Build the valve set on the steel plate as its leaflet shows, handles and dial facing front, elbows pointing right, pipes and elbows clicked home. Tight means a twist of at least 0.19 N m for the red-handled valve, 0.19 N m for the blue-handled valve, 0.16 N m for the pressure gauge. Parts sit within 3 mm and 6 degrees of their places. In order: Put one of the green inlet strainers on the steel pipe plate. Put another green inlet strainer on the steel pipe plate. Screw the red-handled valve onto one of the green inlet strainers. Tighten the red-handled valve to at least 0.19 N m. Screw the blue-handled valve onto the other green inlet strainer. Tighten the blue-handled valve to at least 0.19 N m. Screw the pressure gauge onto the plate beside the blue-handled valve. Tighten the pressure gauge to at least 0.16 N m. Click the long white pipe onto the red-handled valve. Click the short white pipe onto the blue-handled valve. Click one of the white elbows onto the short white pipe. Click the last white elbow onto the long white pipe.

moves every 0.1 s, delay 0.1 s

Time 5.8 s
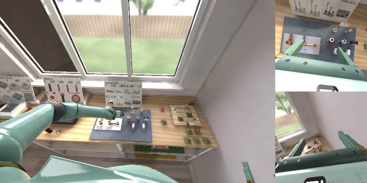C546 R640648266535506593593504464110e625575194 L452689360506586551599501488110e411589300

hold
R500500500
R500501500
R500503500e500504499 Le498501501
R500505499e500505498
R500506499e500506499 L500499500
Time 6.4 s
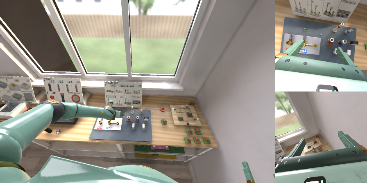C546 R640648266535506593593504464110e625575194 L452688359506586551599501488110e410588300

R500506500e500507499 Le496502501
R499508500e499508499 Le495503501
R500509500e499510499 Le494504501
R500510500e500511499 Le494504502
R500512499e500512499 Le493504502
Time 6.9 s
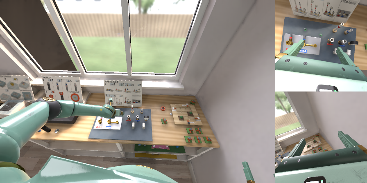C546 R640648266535506593593504464110e625575193 L452683359506586551599501488110e407585300

R500513500e500513499 Le493505502
R500514500e499514499 Le492505501
R499514500e499515499 L500499500e492506501
R500516500e500516499 Le492507501
R500517500e500518499 Le492507502
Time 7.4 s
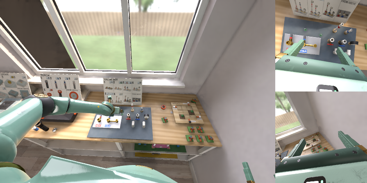C546 R640648266535506593593504464110e625575193 L451675359506586551599501488110e403580301

R500518500e500518499 Le492508502
R500519499e500519499 Le492508501
R500519499e500519499 Le492509501
R499520500e500520500 Le492509501
R499521500e499521500 Le492509501
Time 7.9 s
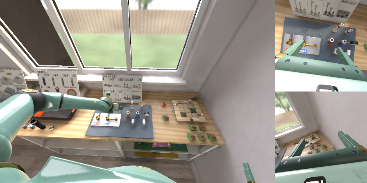C546 R640648266535506593593504464110e624576192 L451663359506586551599501488110e398574301

R500521500e499522499 Le493509501
R500522500e499522499 L500499501e493510501
R500523499e499522500 Le493510501
R500522500e499522500 Le493510500
R500522500e498523499 Le493510500
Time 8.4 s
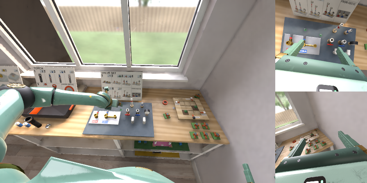C546 R639648265535506593593504464110e623577190 L451651358506586551599500488110e393567300

R500523500e498523499 Le494510500
R500522499e499522500 Le494510500
R500520499e500519501 Le494510500
R500519500e500518500 Le495510500
R500518500e500518500 Le495510500
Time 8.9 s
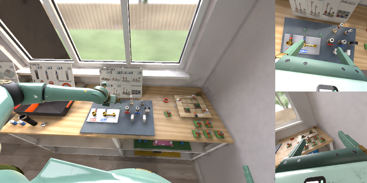C546 R639649263535506593593503464110e622576189 L451641356506586551599500488110e390562299

R500519500e500519500 Le495510500
R500519500e500519501 Le495511500
R500518500e500518501 Le495511500
R500519500e500518501 Le496510501
R500520500e499520500 Le496511501
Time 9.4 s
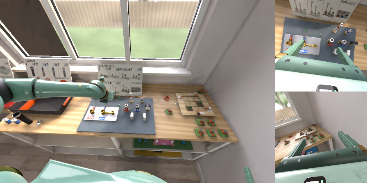C546 R639649261535506593593504464110e622577188 L451629354506586551599500488110e387557297

R500519500e500519500 Le496512501
R499519499e501519501 Le496512501
R500519500e501519502 Le495513501
R500519500e501518502 Le496513501
R500518500e501518502 Le496513501
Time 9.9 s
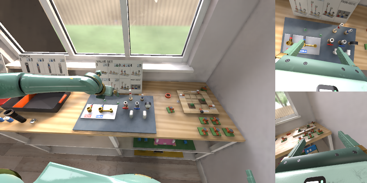C546 R638648258535506593593504465110e622576185 L450617351506586551599500488110e384552294

R500517500e501517501 Le497512501
R500516500e500516501 Le497511501
R500515499e499515501 Le498510501
R500514499e499514500 L500501500e498509501
R500513500e499513500 Le498508501
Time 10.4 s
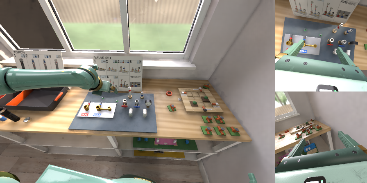C546 R638647255535506593593504465110e621575183 L450608349506586551599500488110e382548292

R500512500e499512500 Le498507501
R499511500e499511500 Le499506501
R500509499e499509500
R500508499e499508500 L500500500e499505500
R500507500e499507500 Le499505500
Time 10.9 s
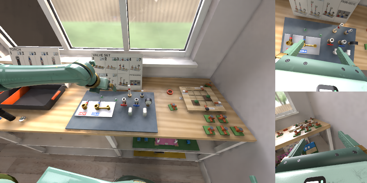C546 R638647254535506593593504465110e620574181 L450603347506586551599500488110e381546291

R500505500e499506500
R500504500e499504499
R500503500 L500501500
hold
hold
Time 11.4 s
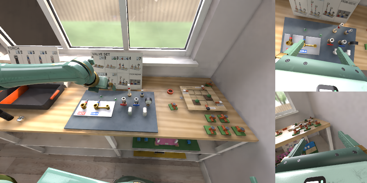C546 R638647253535506593593504465110e620575180 L450601346506586551599500488110e380545290

L500501500500500500489
L500504505
L501511511500500500478
L503523516
L504534519499500500481
L504540521
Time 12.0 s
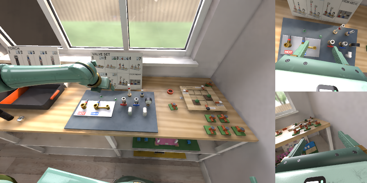C546 R638647253535506593593504465110e620575181 L450606351506586551599501488079e382548293

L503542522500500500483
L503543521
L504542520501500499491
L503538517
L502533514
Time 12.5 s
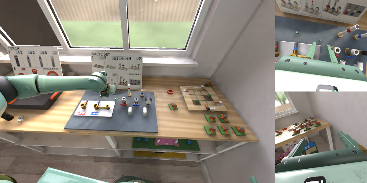C546 R638647253535506593593504465110e620575180 L452631364506587550599500489034e393561300

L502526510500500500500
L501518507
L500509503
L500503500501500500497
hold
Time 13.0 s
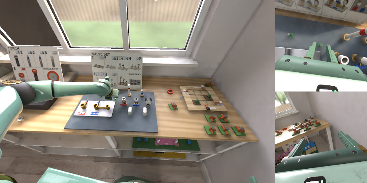C546 R638647253535506593593504465110e620575180 L453642368505587549599500489034e396565301

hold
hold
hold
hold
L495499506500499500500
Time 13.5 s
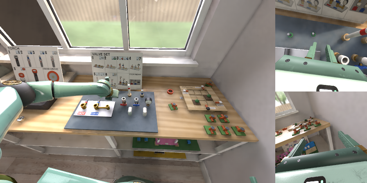C546 R638647253535506593593504465110e620575180 L453642368505586550599500489031e396565301

L490499513500497500500
L487499519501496500500
L485499521501496500500
L487499517501497500500
L490499512501498500500
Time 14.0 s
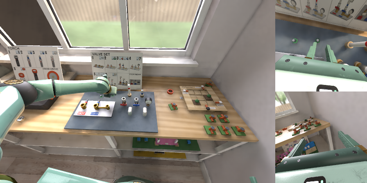C546 R638647253535506593593504465110e620575180 L446642376503586551600500494031e398565302

L495500506
hold
hold
hold
L500508502
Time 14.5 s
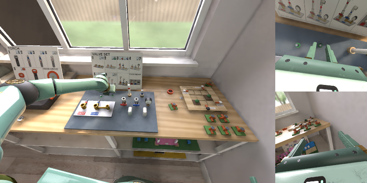C546 R638647253535506593593504465110e620575180 L445642378502586552600500496031e398565302

L501516504e509506504
L501518505
L501514505
L500508502
hold
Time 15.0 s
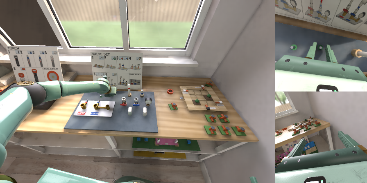C546 R638647253535506593593504465110e620575180 L445649381502586551600500496031e402568304

hold
L499500500500500500477
hold
hold
hold
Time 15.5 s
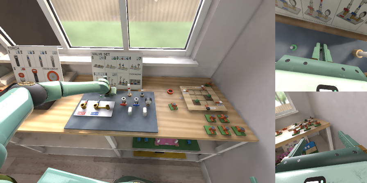C546 R638647253535506593593504465110e620575180 L445649381502586552600500495010e402568304

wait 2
L495493496500499500500
L488486491500497500500
L478482484500494500500
L469481478500492500500
L463482475500492500500
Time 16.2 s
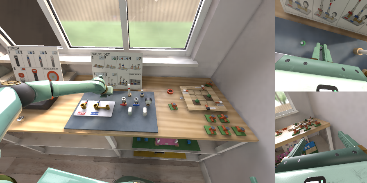C546 R638647253535506593593504465110e620575180 L438643375498586552600500502010e396565300

L461483474500491500500
L461484473499491500500
L460485473499491500500
L460486473500490500500
L460488473500490500500
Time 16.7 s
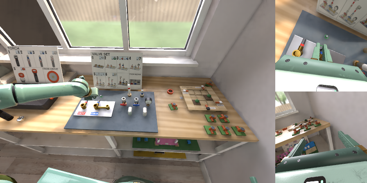C546 R638647253535506593593504465110e620575180 L417634360490586551598500519010e378558286

L464494475499492500500
L469500478499493500500
L479507485500495500500
L488511492500497500500
L495508497
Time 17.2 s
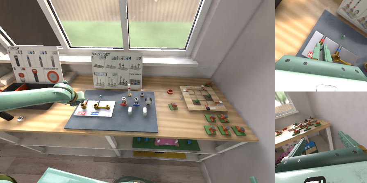C546 R638647253535506593593504465110e620575180 L401634349484586549595500532010e369555272

hold
hold
hold
L500501500
L500503500
L500504500
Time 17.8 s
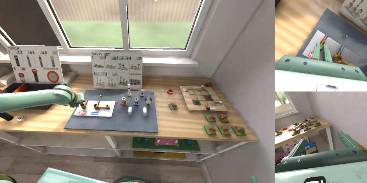C546 R638647253535506593593504465110e620575180 L401636349484586549595500532010e369555272

L500504500
L500504500
L500504500
L500505500
L500505499
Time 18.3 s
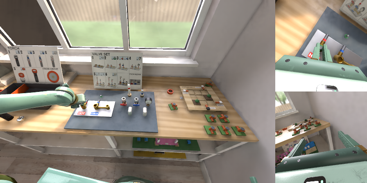C546 R638647253535506593593504465110e620575180 L400638349484586549595500532010e369556273

L500505499
L500504500
L500503500
hold
hold
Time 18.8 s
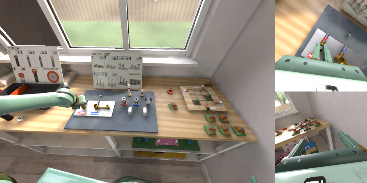C546 R638647253535506593593504465110e620575180 L401641349484586549595500532010e370557274

L500500500500500500513
hold
hold
L500500500
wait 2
L506495503500501500500
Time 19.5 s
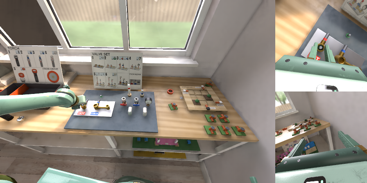C546 R638647253535506593593504465110e620575180 L401640349484586549595500532023e370557274

L513490509500503500504
L522489519500505500500e510497518
L529491528500507500504e517499527
R500500500 L532493535500509500500e521504529
L532497536499509500500
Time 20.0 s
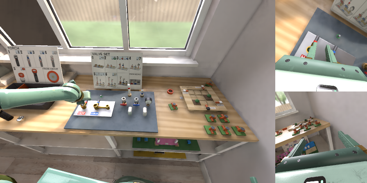C546 R638647253535506593593504464110e620574180 L409636357487586550597500525029e374556281

L528503533500508500500
L522508528501506500500
L513512520500504500500
L506513511500502500503
L501508504
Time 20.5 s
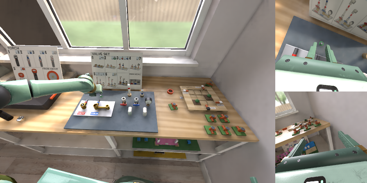C546 R637647253535506593593504465110e620574180 L422639373493586550599501512029e386560294

L500502501
hold
hold
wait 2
L500505501
L500510503
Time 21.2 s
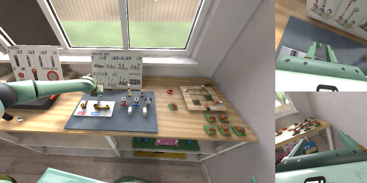C546 R638647253535506593593504465110e620574180 L423641375493586551599501511032e388562295

L500513505
L499513505
L499511504
L500509503
hold
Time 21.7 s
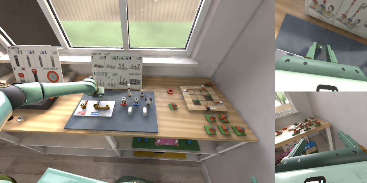C546 R638647253535506593593504465110e620574180 L422647377493586550599501511032e391565297

hold
hold
hold
L500500500500500499476
hold
hold
